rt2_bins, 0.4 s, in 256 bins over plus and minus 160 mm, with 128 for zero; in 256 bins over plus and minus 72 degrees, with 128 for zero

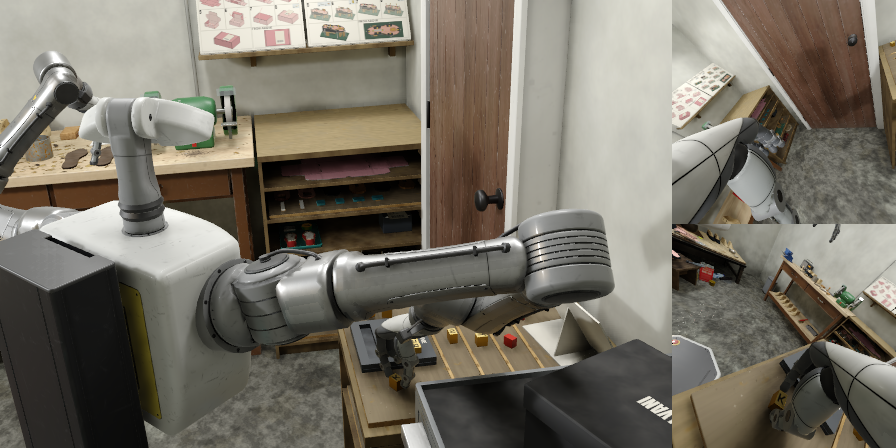R 383 -220 39, 0 0 -100, 24 97 0, 14, tips 15 29 134, 16 73 135, 7 47 80, -11 44 72. L 381 557 338, 0 0 -100, -100 0 0, 104, tips 9 10 133, 25 -112 135, 6 -113 135, -11 -113 131. Camera -527 -882 823, 70 60 -39, 64 -77 -5

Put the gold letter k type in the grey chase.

0 128 128 127 128 128 128 241 129 132 128 129 122 128 128 128 128 128 128 128 128 128 128 128 128 128 0 128 128 128 128 128 128 128 128 128 128 128 128
